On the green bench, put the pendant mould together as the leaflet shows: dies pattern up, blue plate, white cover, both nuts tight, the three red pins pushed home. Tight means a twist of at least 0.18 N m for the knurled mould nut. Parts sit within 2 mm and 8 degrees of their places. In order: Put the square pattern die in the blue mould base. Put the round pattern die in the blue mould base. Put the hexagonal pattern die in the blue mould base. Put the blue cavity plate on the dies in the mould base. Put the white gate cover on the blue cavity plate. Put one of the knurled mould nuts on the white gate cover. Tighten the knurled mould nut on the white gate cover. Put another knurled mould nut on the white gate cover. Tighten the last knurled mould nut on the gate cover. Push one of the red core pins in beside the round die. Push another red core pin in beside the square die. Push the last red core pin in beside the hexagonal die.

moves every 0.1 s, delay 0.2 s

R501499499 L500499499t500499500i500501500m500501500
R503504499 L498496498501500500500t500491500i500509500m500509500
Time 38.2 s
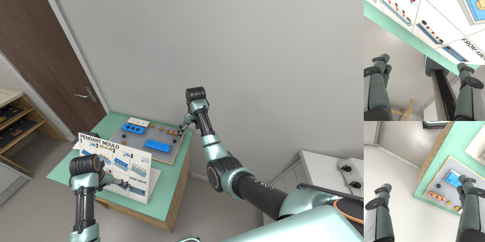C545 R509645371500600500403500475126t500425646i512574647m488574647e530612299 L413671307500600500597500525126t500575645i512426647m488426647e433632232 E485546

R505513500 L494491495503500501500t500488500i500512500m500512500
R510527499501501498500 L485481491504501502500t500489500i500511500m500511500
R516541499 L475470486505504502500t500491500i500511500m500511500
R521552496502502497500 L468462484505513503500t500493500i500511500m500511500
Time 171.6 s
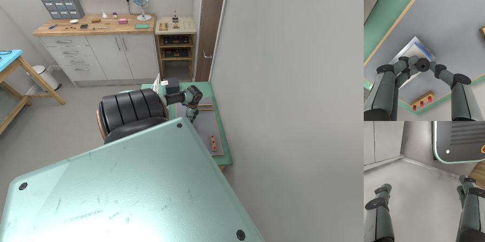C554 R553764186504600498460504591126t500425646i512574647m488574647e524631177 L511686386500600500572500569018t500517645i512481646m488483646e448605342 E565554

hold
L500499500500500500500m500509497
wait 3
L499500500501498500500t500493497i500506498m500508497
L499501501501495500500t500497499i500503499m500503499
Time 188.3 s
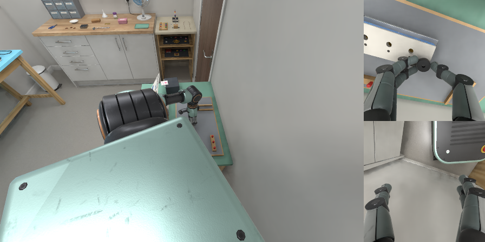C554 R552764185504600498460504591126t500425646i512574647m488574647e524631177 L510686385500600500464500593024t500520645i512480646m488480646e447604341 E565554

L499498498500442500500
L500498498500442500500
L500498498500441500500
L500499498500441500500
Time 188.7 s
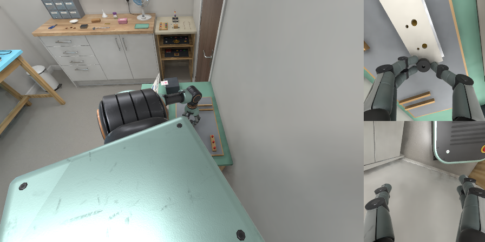C554 R553764185504600498460504591126t500425646i512574647m488574647e524631177 L509686385500600500406500535024t500520645i512480646m488480646e447604341 E565554

L500499498500441500500
L501499498501441500500
L501498498501442500500
L501498498500441500500
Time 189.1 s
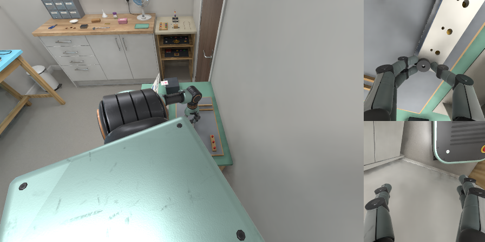C554 R553764185504600498460504591126t500425646i512574647m488574647e524631177 L510686385500600500412500452024t500520645i512480646m488480646e447604341 E565554

L500499499500441500500
L500499499500442500500
L500499499500441500500
L500499500500441500500
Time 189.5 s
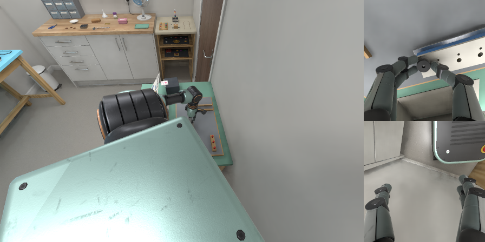C554 R553764185504600498460504591126t500425646i512574647m488574647e524631177 L510686385500600500476500403024t500521645i512480646m488480646e447604341 E565554

L500499500500441500500i500499500
L500498499501441500500
L500498499501441500500t500501500
L500499500500442500500
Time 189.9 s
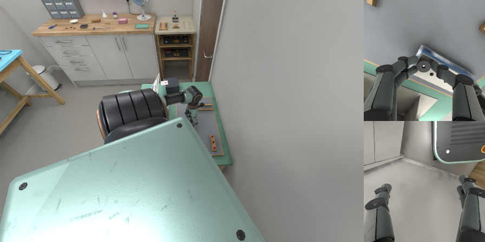C554 R553764185504600498460504591126t500425646i512574647m488574647e524631177 L510686385500600499557500418024t500521645i512480646m488480646e448604341 E565554

L499499500500441500500m500499500
L499499500500444500500
L499499499500456500500
L500499499500471500500
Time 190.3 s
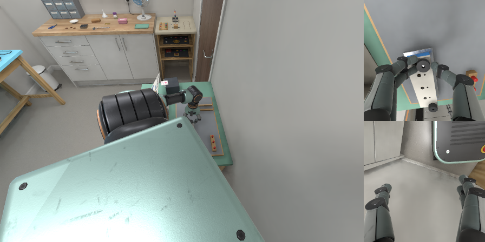C554 R553764185504600498460504591126t500425646i512574647m488574647e524631177 L510686385500600500599500488025t500521645i512479646m488480646e448605341 E565554

L499498499501486500500
L499498499501495500500t500501500
L499499499500499500500
hold
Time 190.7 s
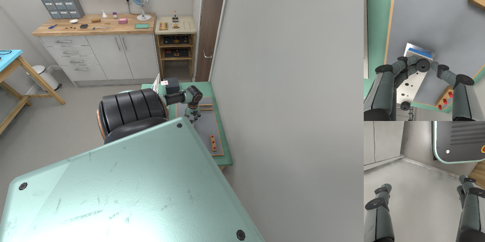C554 R552764185504600498460504591126t500425646i512574647m488574647e524631177 L510686385500600500594500534026t500521645i512479646m488479646e448604341 E565554

hold
Lt500497500i500504500m500504500
L500498498500502500500
L500498498500509500500t500496500
L500498499500518500500t500499500m500501500
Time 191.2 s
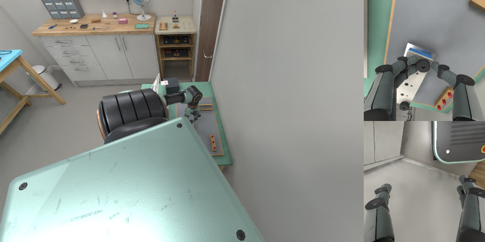C554 R552764185504600498460504591126t500425646i512574647m488574647e524631177 L510686385500600500594500535026t500522645i512480646m488479646e448604341 E565554

L501499499500535500500t500493498i500506498m500506498
L501499498500550500500t500488495i500510496m500510496
L500498498500558500500t500492497i500507497m500507497
L500498498500560499500t500492498i500508498m500508498
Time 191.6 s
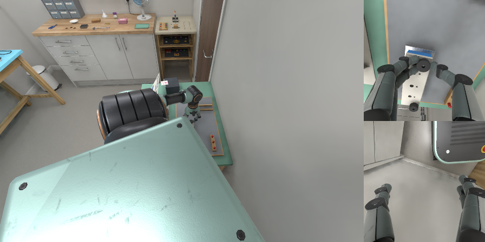C554 R553764185504600498460504591126t500425646i512574647m488574647e524631177 L510686385500600500600500508021t500519645i512482647m488482647e448605341 E565554

L500498498500561499500t500491497i500509497m500508498
L500498498500560500500t500489496i500510497m500509497
L500498498501559500500m500510497
L500498498500559500500t500490496i500509497m500509497
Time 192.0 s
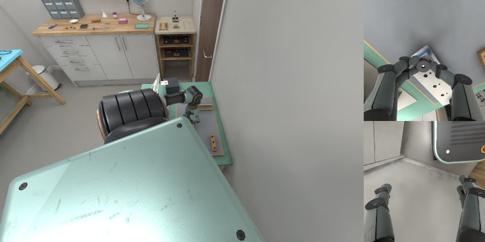C554 R553763185504600498460504591126t500425646i512574647m488574647e524631177 L510686385500600499572500430019t500518645i512483646m488482646e448605341 E565554

L499498498500560500500m500508497
L499499499500560500500t500491497i500508498m500507498
L499498499500560499500t500492497
L499498499500559500500i500507498
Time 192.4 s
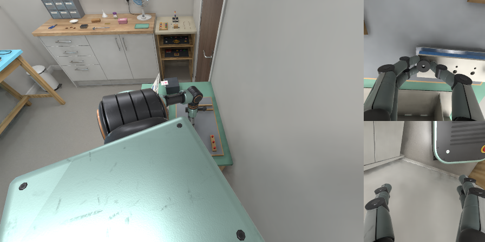C554 R553763185504600498460504591126t500425646i512574647m488574647e524631177 L510686384499600500494500400018t500518645i512483646m488483646e448605341 E565554

L499499499500560500500m500506498
L499499499500561500500t500492497
L499499499500561500500t500493498i500506498
L500499499500561500500m500505499
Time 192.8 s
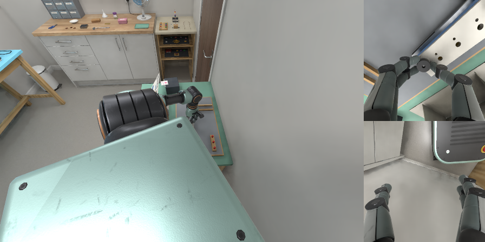C554 R553764185504600498460504591126t500425646i512574647m488574647e524631177 L510686385500600500421500439019t500519645i512483647m488483646e447604341 E565554

L500499499500560501500
L500499500500561500500
L500499500500560500500i500505498m500504498
L500499500500560500500t500494498
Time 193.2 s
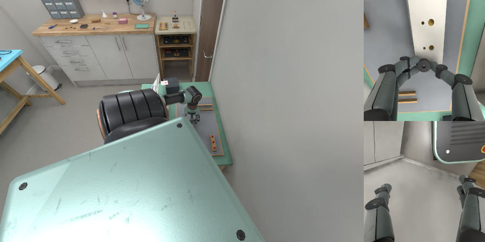C554 R553764185504600498460504591126t500425646i512574647m488574647e524631177 L510686385500600500402500521019t500519645i512483647m488483647e447604341 E565554

L500499500500560500500m500503499
L500499500500561500500
L500499500500560500500t500493497m500504498
L501499499500560500500i500506498m500505498
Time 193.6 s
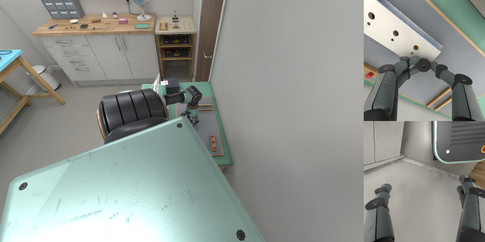C554 R553764186504600498460504591126t500425646i512574647m488574647e524631177 L510686385500600500452500588019t500519645i512483646m488483646e448604341 E565554

L501499499500559500500
L501499499500557500500t500492497i500508497m500507498
L501498499501544500500t500490497i500509497m500508498
L500498499501529500500
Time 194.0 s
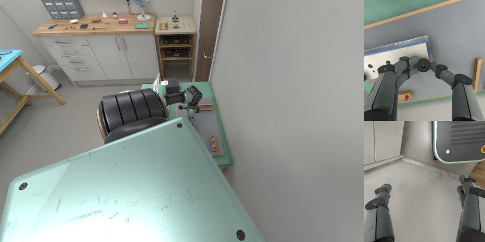C554 R553764185504600498460504591126t500425646i512574647m488574647e524631177 L510686385500600500536501593019t500518645i512483646m488483646e448605341 E565554

L500498499500515500500
hold
Lt500491497
Lt500492497i500508498m500507498
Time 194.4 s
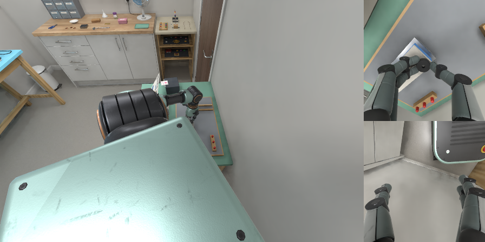C554 R553764185504600498460504591126t500425646i512574647m488574647e524631177 L510686385499600500574500567018t500518645i512483646m488483646e448605341 E565554

Lt500495498i500506498m500505498
L500499499500499499500t500498499i500502499m500502499
L500498499500496499500t500501500i500499500m500499500
L500498499501485499500t500502500i500498500m500498500
L499498499501472500500t500502500i500498500m500498500
